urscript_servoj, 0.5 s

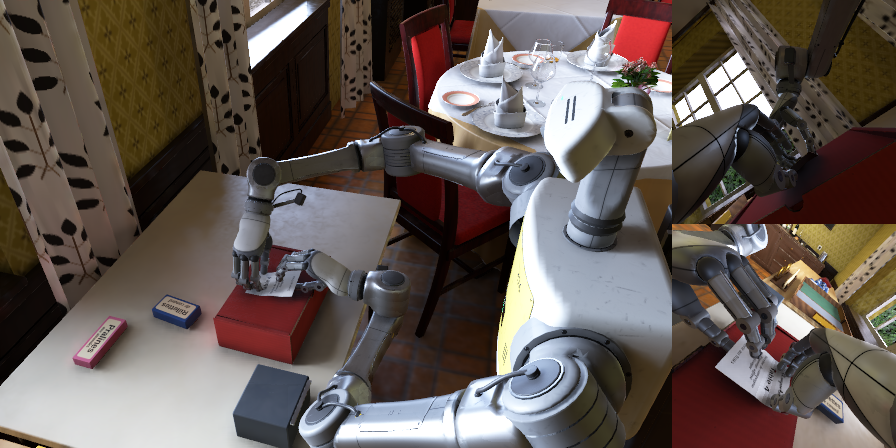R joints 56 55 -57 73 -68 67 111, 644 -218 106, 0 0 -100, 7 100 0, 37, tips 14 25 134, 25 78 136, 6 77 135, -11 76 131. L joints 52 -2 -88 84 -41 -95 97, 565 -212 126, 81 -5 -59, -59 4 -81, 31, tips 14 -25 133, 25 -72 135, 6 -72 135, -11 -73 131. Torso joints 714. Camera 241 650 953, 20 -78 -60, -97 -24 -1
servoj([0.9753, 0.9657, -0.9902, 1.2716, -1.1944, 1.1754, 1.9435]) # right
rq_move(165) # right
set_thumb([0.014, 0.025, 0.134]) # right
set_index([0.025, 0.078, 0.136]) # right
set_middle([0.006, 0.077, 0.135]) # right
set_ring([-0.011, 0.076, 0.131]) # right
servoj([0.9016, -0.0313, -1.5336, 1.4697, -0.7211, -1.6664, 1.6990]) # left
rq_move(179) # left
set_thumb([0.014, -0.025, 0.133]) # left
set_index([0.025, -0.072, 0.135]) # left
set_middle([0.006, -0.072, 0.135]) # left
set_ring([-0.011, -0.073, 0.131]) # left
set_torso([0.714])

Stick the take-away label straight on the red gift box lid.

servoj([0.9686, 0.9585, -0.9915, 1.2583, -1.1939, 1.1726, 1.9295]) # right
set_thumb([0.014, 0.024, 0.135]) # right
set_index([0.025, 0.075, 0.135]) # right
set_middle([0.007, 0.076, 0.136]) # right
set_ring([-0.011, 0.075, 0.131]) # right
servoj([0.8555, -0.0009, -1.5291, 1.6698, -0.7022, -1.7739, 1.5772]) # left
rq_move(188) # left
set_thumb([0.015, -0.029, 0.134]) # left
set_index([0.024, -0.072, 0.136]) # left
